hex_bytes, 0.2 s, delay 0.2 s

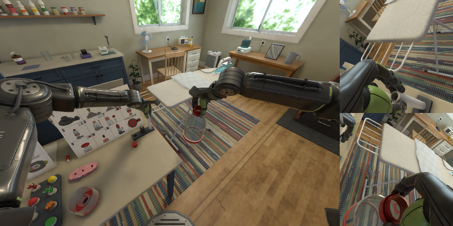R 135 349 404, 1 100 1, -25 -1 97, 49, tips 16 15 124, 24 78 125, 6 80 125, -10 43 56, -22 42 51. L -136 480 514, 1 100 2, -8 2 -100, 14, tips 15 -29 124, 24 -56 126, 7 -61 125, -10 -40 66, -21 -39 59. Base. Head 0 42. Camera 624, 0 67 74, 100 0 0

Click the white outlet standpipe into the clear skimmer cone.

800800800800800800A3F800800800800800800800800800800800800800800800800800800800800800FFF8027E37F67FE8107FE7FA80D7F98008007EF80B7F27ED800800800800800
